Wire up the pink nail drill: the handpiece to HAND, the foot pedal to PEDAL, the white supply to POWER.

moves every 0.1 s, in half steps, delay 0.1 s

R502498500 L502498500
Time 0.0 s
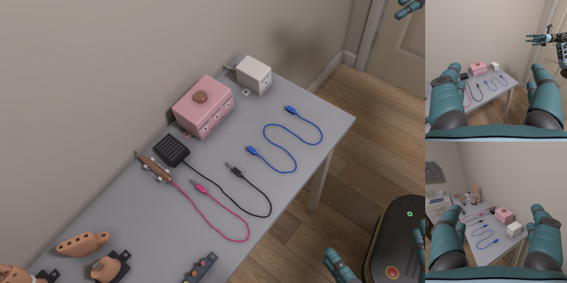C560 R569638411404510475475500597112t519434631i519566631m481566631r481434631e664696416 L536635279476509597597498525111t519566631i519434631m481434631r481566631e597690227

hold
hold
R504500499 L504500499
hold
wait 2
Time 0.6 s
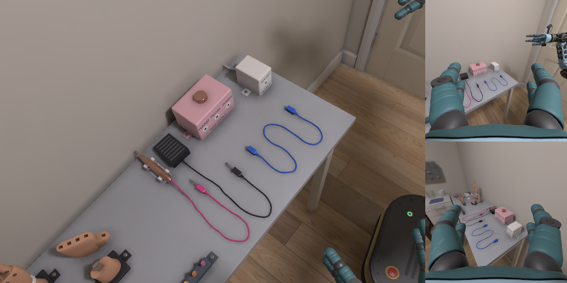C560 R569638411404510475475501597112t519434631i519566631m481566631r481434631e664696416 L536635279476509597597498525111t519566631i519434631m481434631r481566631e597690227

hold
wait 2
B504497500
B514490500
B526482500
B530479500
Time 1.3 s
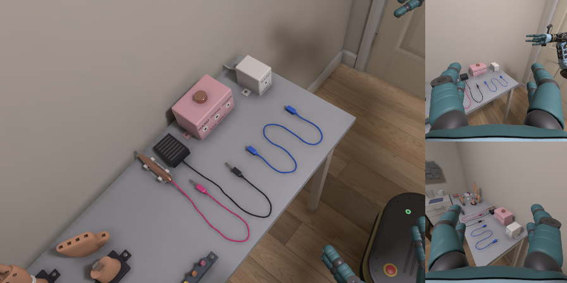C560 R568637413404509475475500597112t519434631i519566631m481566631r481434631e663696418 L535635281476508597597498525111t519566631i519434631m481434631r481566631e596690230

B525482499
hold
hold
hold
hold
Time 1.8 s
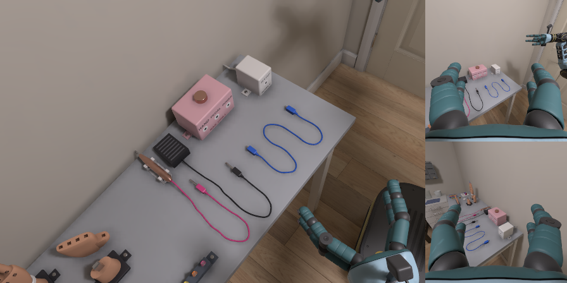C560 R563638424404509475475501597112t519434631i519566631m481566631r481434631e658696429 L530635293476509597597498524111t519566631i519434631m481434631r481566631e591690241

hold
hold
hold
hold
hold
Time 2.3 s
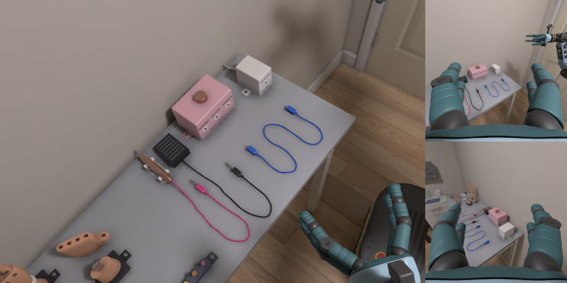C560 R563638424404510475475501597112t519434631i519566631m481566631r481434631e658696429 L530635292476509597597498524111t519566631i519434631m481434631r481566631e591690240

hold
hold
hold
L491504504500498498500t500494500i500506500m500506500r500494500
L478510507501496494500t500488500i500512500m500512500r500488500
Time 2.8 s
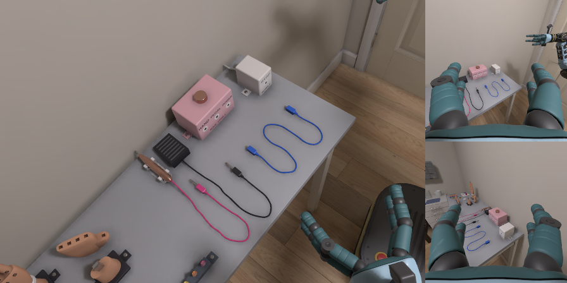C560 R563638424404510475475501597112t519434631i519566631m481566631r481434631e658696429 L530635292476509597597498525111t519566631i519434631m481434631r481566631e591690240

L458518515503492488500t500488500i500512500m500512500r500488500
L440526521504490484500t500489500i500511500m500511500r500489500
L421538529505486479500t500489500i500511500m500511500r500489500
L409546536504482474500t500489495i500511497m500511497r500489497
L401556544502480474500t500489489i500511492m500511492r500489492
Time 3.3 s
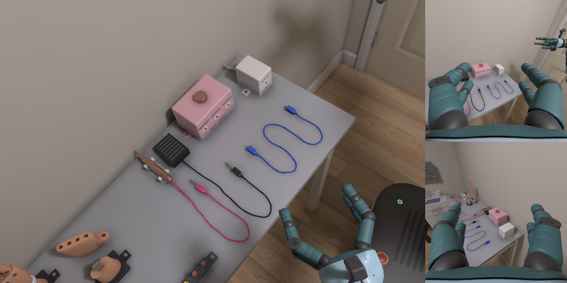C560 R563638424404510475475501597112t519434631i519566631m481566631r481434631e658696429 L517641296471509595594486530080t519547631i519451631m481451631r481549631e589689240

L400560548500480475500t500483482i500514485m500514485r500486485
L403566553495480476500t500486485i500515483m500515483r500485483
L409572556493480476500t500490490i500513486m500513486r500487486
L414576560489480479500t500498499i500505498m500505498r500495498e457468492
L419580563486480482500t500488493i500519491m500519491r500481491e452464493
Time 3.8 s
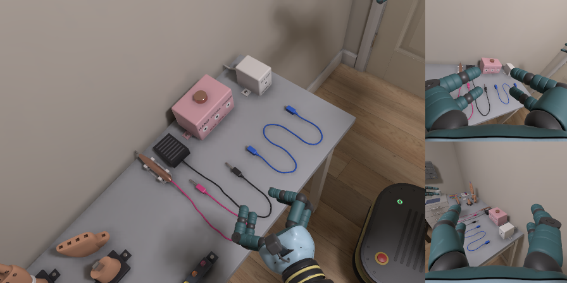C560 R563638424404510475475501597112t519434631i519566631m481566631r481434631e658696429 L495655307461517591585469542039t519527612i519471613m481471613r481529613e581685238

L425584565483480484500t500496498i500506497m500506497r500494497
L429586565480480487500t500488492i500519487m500519487r500481487
L433590564478482491500t500506502i500493500m500493500r500507500
L438592563475482494500i500491502m500491502r500509502
L442594562472482497500
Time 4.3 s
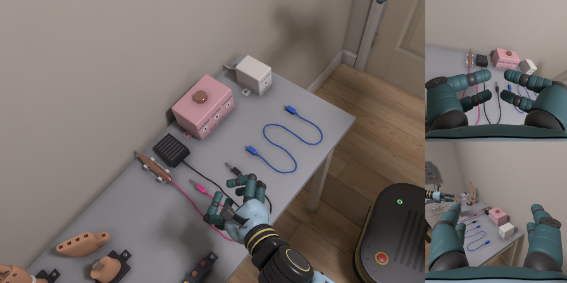C560 R563638424404510475475501597112t519434631i519566631m481566631r481434631e658696429 L476677322452535580574468559027t519523610i519480609m481480609r481520609e566677240

L447594559469482501500
L452592554466486506500
L457586550463488510500
L465576543464490512500
L471566536468492513500
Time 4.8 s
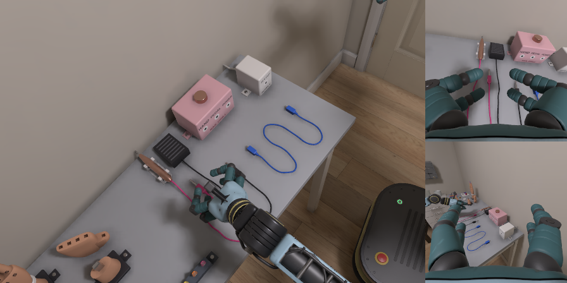C560 R563638424404510475475501597112t519434631i519566631m481566631r481434631e658696429 L465696332444550566569484571036t519526611i519474611m481474611r481526611e558678250

L479552526474494512500
L486536517481496510500
L492518508
hold
L500500500
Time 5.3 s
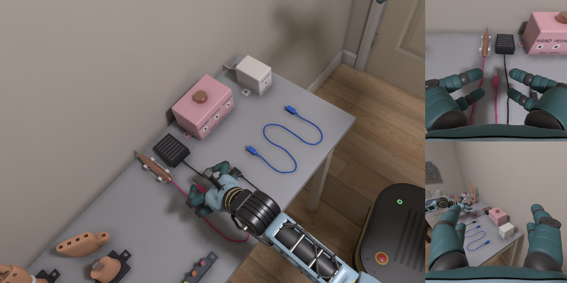C560 R563638424404510475475501597112t519434631i519566631m481566631r481434631e658696429 L461705337438556555567500574036t519526611i519474611m481474611r481526611e555682259

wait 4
L504498499
hold
hold
L502498499
hold
hold
Lm500508505r500492505
hold
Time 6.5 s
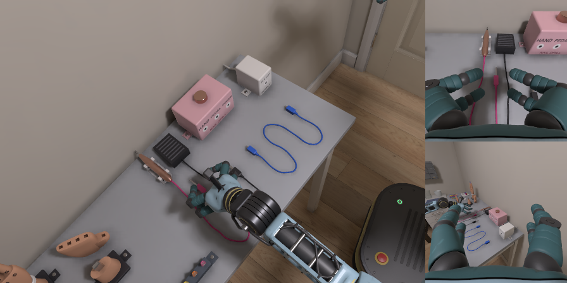C560 R563638424404510475475501597112t519434631i519566631m481566631r481434631e658696429 L461706337438556555567500575036t519526611i519474611m481474611r481526611e555682259

Lm500508505r500492505
Lm500509504r500491504
Lm500509504r500491504
Lm500509504r500491504
Lm500506504r500494504
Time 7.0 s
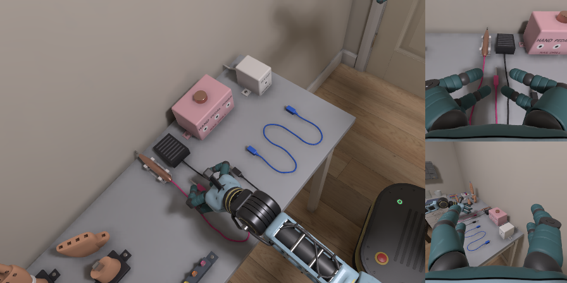C560 R563638424404510475475501597112t519434631i519566631m481566631r481434631e658696429 L461706337438556555567500575036t519526611i519474611m481486618r481514618e555682259

Lm500502505r500498505
Lm500498505r500502505
Lm500495506r500505506
Lm500494506r500506506
Lm500494505r500506505
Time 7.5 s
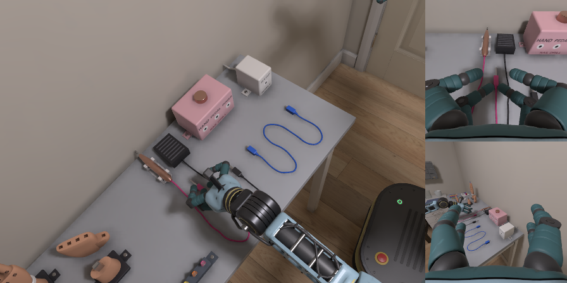C560 R563638424404510475475501597112t519434631i519566631m481566631r481434631e658696429 L461706337438556555567500575036t519526611i519474611m481488625r481512625e555682259

Lm500494504r500506504
L500500500
L498508501
L494518507500498500500
L491530510
